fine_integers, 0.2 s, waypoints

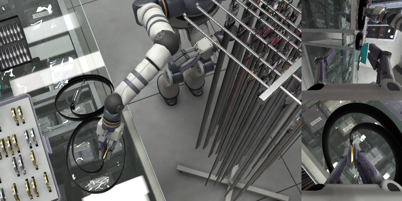R 515 -558 32, 39 -36 -85, -68 -73 0, 11. L 288 -174 56, 13 -94 -31, 4 -30 95, 91. Camera 1025 -557 1559, -39 14 -91, 36 93 -1
51458,-55811,3206,26465,-10375,7557,1123,28777,-17449,5559,18777,1253,901,9054

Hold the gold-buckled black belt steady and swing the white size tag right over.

51583,-56335,3336,27197,-9036,7827,35,28749,-17462,5551,18779,1254,902,9054
